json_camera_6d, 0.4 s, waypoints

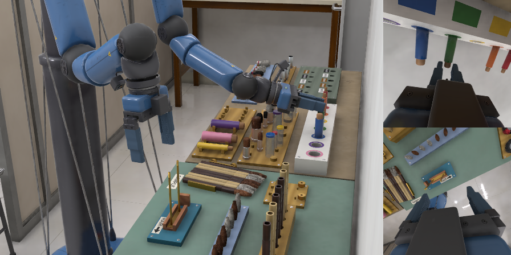R -81 41 1198, 12 94 33, -56 33 -76, 94. L 371 -66 1656, 97 24 -1, 11 -39 91, 24. Base. Camera 704, -2 -92 -39
{"right": {"position": [-0.081, 0.041, 1.198], "rotation": [0.823, 0.089, -0.561, -0.555, 0.335, -0.761], "gripper": 0.094}, "left": {"position": [0.371, -0.066, 1.656], "rotation": [-0.215, 0.889, 0.404, 0.108, -0.390, 0.915], "gripper": 0.024}, "base": [0.000, 0.000, 0.000]}

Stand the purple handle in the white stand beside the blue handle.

{"right": {"position": [-0.081, 0.041, 1.198], "rotation": [0.824, 0.104, -0.556, -0.556, 0.336, -0.761], "gripper": 0.094}, "left": {"position": [0.331, -0.090, 1.655], "rotation": [-0.326, 0.852, 0.409, 0.119, -0.392, 0.912], "gripper": 0.035}, "base": [0.000, 0.000, 0.000]}
